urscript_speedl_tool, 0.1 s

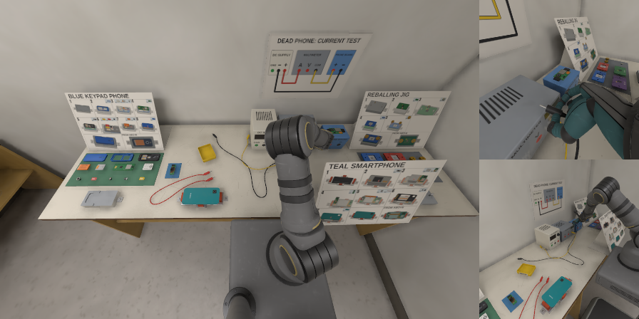R 354 599 552, -25 74 62, 97 16 21, 2, tips 15 28 90, 17 47 92, 5 38 53. Base. Camera 736, 0 82 57, 100 0 0

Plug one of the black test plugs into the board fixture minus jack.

speedl(in_tool([-0.078, 0.218, -0.009, -0.05, 0.00, 0.21]), a=5)
rq_move(255)
set_thumb([0.000, 0.000, 0.000])
set_index([0.000, 0.000, 0.000])
set_middle([0.000, 0.000, 0.000])
set_base([0.000, 0.000, 0.00])
